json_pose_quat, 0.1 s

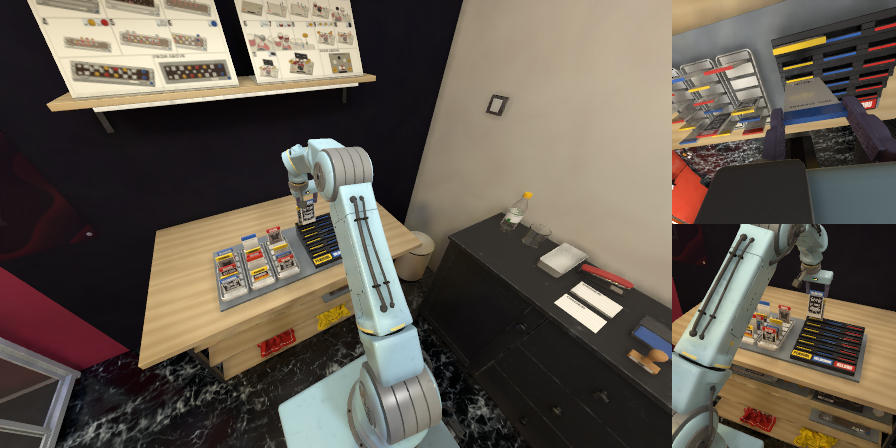R 704 -53 234, 17 0 -99, 0 -100 0, 57. Base. Camera 15 146 739, 67 -35 -65, -46 -89 0
{"arm": {"position": [0.704, -0.053, 0.234], "rotation": [0.001, 0.996, 0.001, 0.085], "gripper": 0.057}, "base": [0.000, 0.000, 0.000]}

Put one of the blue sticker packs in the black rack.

{"arm": {"position": [0.725, -0.100, 0.232], "rotation": [0.002, 0.996, 0.000, 0.085], "gripper": 0.055}}
